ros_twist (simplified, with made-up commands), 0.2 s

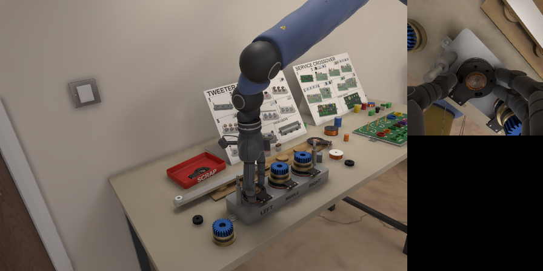R 707 102 929, -1 -2 -100, 51 -86 1, 58, tips 0 -41 176, 15 40 178, -15 40 178. Base. Camera 296 594 1382, 71 -58 -40, -66 -74 -11

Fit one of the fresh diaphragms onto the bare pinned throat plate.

twist: {linear: {x: 0.000, y: 0.000, z: 0.000}, angular: {x: 0.00, y: 0.00, z: 0.00}}
gripper: {position: 0.044}
thumb: {thumb_x: 0.000, thumb_y: -0.036, thumb_z: 0.008}
index: {index_x: 0.000, index_y: 0.028, index_z: 0.004}
middle: {middle_x: 0.000, middle_y: 0.028, middle_z: 0.004}
cmd_vel: {linear: {x: 0.000, y: 0.000}, angular: {z: 0.00}}
